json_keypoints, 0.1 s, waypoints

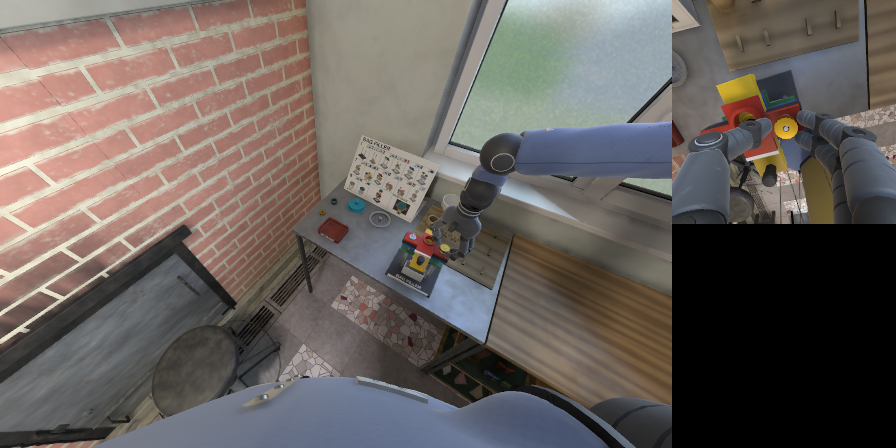R 590 -357 1017, 1 0 -100, -78 -63 0, 31, tips 0 -27 177, 15 26 178, -15 26 178. Base. Head 2 50. Camera 133 -6 1672, 64 3 -77, 4 -100 -1
{"arm": {"points": [589.6, -356.7, 1136.5, 610.0, -340.7, 1016.6, 570.4, -372.5, 1016.4], "thumb": [0.0, -27.3, 176.6], "index": [15.2, 26.1, 178.3], "middle": [-15.2, 25.7, 177.6]}, "base": [0.0, 0.0, 0.000], "head": [0.036, 0.873]}

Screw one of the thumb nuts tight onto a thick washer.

{"arm": {"points": [587.4, -355.0, 1136.2, 590.6, -330.3, 1016.2, 585.4, -379.7, 1016.1], "thumb": [0.0, -27.0, 176.5], "index": [15.2, 25.9, 178.4], "middle": [-15.2, 25.8, 177.6]}, "base": [0.1, 0.1, 0.001], "head": [0.040, 0.873]}
